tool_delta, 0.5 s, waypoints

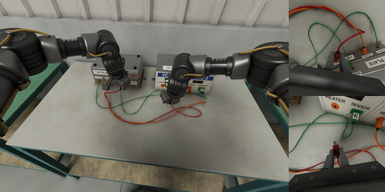R 137 553 460, 2 94 33, 94 -14 32, 17. L -119 499 514, 3 95 30, -74 -18 65, 17. Base. Head 3 48. Camera 619, 0 74 67, 100 0 0

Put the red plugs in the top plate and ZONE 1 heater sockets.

R581499539497504551483 L433503522499496430483 B500500500
